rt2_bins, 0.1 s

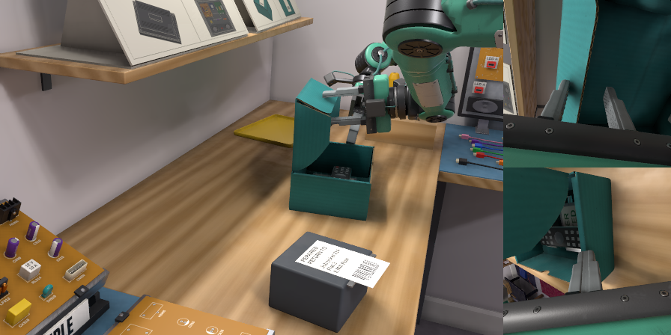R 531 -309 90, 14 58 -80, 4 -81 -58, 0. L 582 -181 192, 98 -5 -19, -19 1 -98, 46. Base. Camera 525 917 468, 18 -92 -36, -98 -21 5

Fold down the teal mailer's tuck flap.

0 128 128 128 128 128 128 255 128 128 129 128 131 128 149 128 128 128
